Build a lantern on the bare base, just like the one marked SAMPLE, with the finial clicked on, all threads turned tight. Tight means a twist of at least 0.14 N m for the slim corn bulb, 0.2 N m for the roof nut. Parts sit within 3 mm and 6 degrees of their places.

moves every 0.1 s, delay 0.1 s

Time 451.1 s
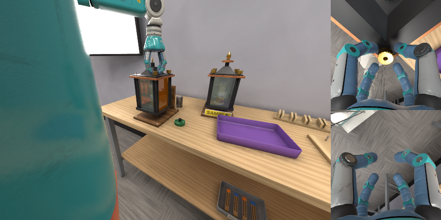C524 R585495185500600499573500431041t500473623i527500623m500527623r473500623e584449113 L491510379500600500533500594037t500525623i525500623m500475623r474500623e424452350 E557524

L500500500501446500500t500495500m500505500
L500500500500446500500t500495500i496500500m500505500r506500500
L499500500500451500500t500495500i496500500m500505500r506500500
L499500499501458500500t500495500i496500501m500505500r506500500
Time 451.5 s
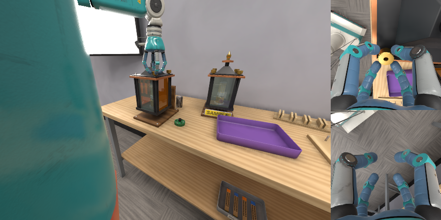C524 R585495185500600499573500431041t500473623i527500623m500527623r473500623e584449113 L491510379500600500449500586024t500518623i520500623m500481623r482500624e424453351 E557524

L500499499501478500500t500500499i496500501m500506500r506500500
L500499499500506500500t500501500i495500500m500506500r501500499
L499499499499530500500t500495498i494500498m500505498r507500497
L499499500499544500500t500485493i482500490m500517490r519500489
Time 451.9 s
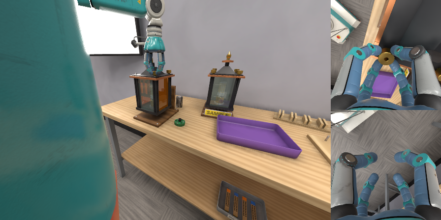C524 R585495185500600499573500431041t500473623i527500623m500527623r473500623e584449113 L491510379500600500465500594021t500519623i517500624m500484624r483500624e424453351 E557524

L499499500499551500500t500479489i475500484m500524484r527500483
L500498500500554500500t500481490
L500498500500554500500i477500486
L500498500500554500500r525500485e501497499
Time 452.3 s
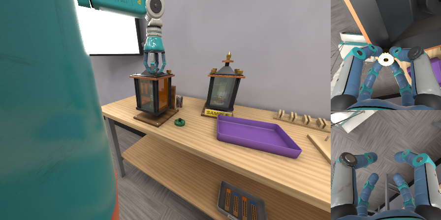C524 R585495185500600499573500431041t500473623i527500623m500527623r473500623e585449113 L491511379500600500535500594018t500517623i516500623m500485623r485500623e424453351 E557524

L500498500499554500500
L500498500499554500500i477501486
L500498500500553500500t500480489i474501483m500526482r528501482
L501498500500554500500t500478487i471501480m500529479r530501479
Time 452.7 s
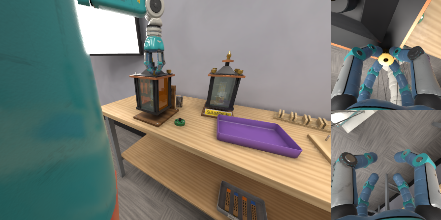C524 R585494185500600499573500431041t500473623i527500623m500527623r473500623e585449113 L491510379500600500596500528018t500517623i516500623m500485623r485500623e424452350 E557524

L501498500499554500500t500476485i469501477m500531476r533501476
L501498499499554500500t500479487i471501480m500529479r530501479
L501498499500554500500t500477485i469501477m500531476r533501476
L501498499500554500500i469501477r533501476
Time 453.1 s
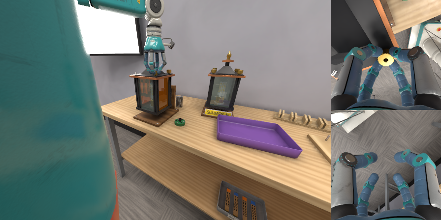C524 R585495185500600499573500431041t500473623i527500623m500527623r473500623e585449113 L491510379500600500586500449018t500516623i516500623m500485623r485500623e424452350 E557524

L501498499499554500500i469501477r533501476
L501498499499554500500r533501476
L501498498499555500500
L501498498500554500500
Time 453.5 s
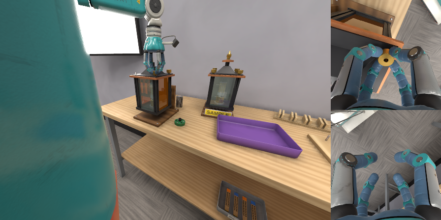C524 R585495185500600499573500431041t500473623i527500623m500527623r473500623e585449113 L491510379500600500521500402018t500516622i516500622m500485623r485500623e424452350 E557524

L501498498500554501500
L501497498499555501500
L501498498499551500500t500487493i481501490m500519489r520501489
L500498498499541500500t500499499i498500499m500502499r502500499
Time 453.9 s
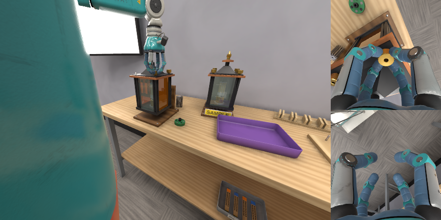C524 R585495185500600499573500431041t500473623i527500623m500527623r473500623e584449113 L491510380500600500453500412018t500516623i516500622m500485623r485500623e424453350 E557524

L500497498500522500500t500501500i501500500m500499500r499500500
L500498498500495500500t500502500i502500500m500498500r498500500
L500498498500470500500t500503500i503500500m500497500r498500500
L500498499500455500500t500507500i507500500m500492500r493500499
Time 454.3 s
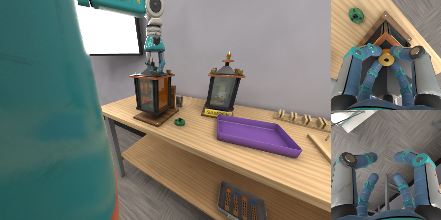C524 R585495185500600499573500431041t500473623i527500623m500527623r473500623e584449113 L491510379500600500463500407025t500520623i519500623m500481624r480500624e424453350 E557524

L499498499500448500500t500507500i507500500m500490499r491500498e500496499
L499498499500446500500i506500500m500493499r493500499
L499497500501447499500m500497500r496500500
L499499500501446500500r499500500
